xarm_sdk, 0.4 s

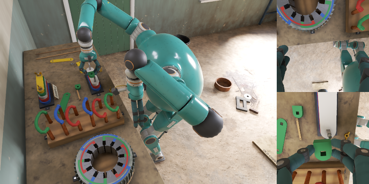R 425 -56 159, 0 0 -100, -99 -17 0, 28, tips 0 -23 145, 12 22 147, -12 22 146. L 269 357 271, 0 0 -100, 0 -100 0, 126, tips 0 75 145, 12 -74 147, -12 -74 147. Base. Camera 391 832 846, -20 -69 -70, -97 25 3
right.set_servo_cartesian([424.7, -56.1, 159.4, -179.8, 0.0, -80.3])
right.set_gripper_position(191)
right.move_thumb(0.0, -23.2, 145.4)
right.move_index(11.5, 22.2, 146.6)
right.move_middle(-11.5, 22.4, 146.4)
left.set_servo_cartesian([268.8, 357.3, 270.9, 180.0, 0.0, 0.0])
left.set_gripper_position(850)
left.move_thumb(0.0, 75.1, 145.4)
left.move_index(11.5, -74.1, 146.5)
left.move_middle(-11.5, -74.1, 146.5)
base.move(0.0, 0.0, 0.0)

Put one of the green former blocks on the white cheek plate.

right.set_servo_cartesian([412.3, -81.6, 151.5, -180.1, -0.2, -81.7])
right.set_gripper_position(92)
right.move_thumb(0.0, -6.7, 139.2)
right.move_index(11.5, 9.0, 142.4)
right.move_middle(-11.5, 10.2, 142.3)
left.set_servo_cartesian([268.7, 356.9, 271.1, 180.0, 0.0, 0.0])
